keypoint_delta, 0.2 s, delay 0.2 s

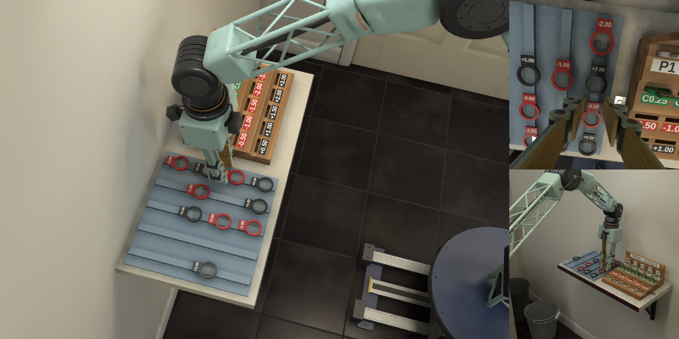R -7 1115 623, 14 99 -4, 26 0 97, 34. Base. Camera 1146, 5 87 49, 100 -6 0

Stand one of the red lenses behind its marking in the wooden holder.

R501511499499500501498500501 B500500500
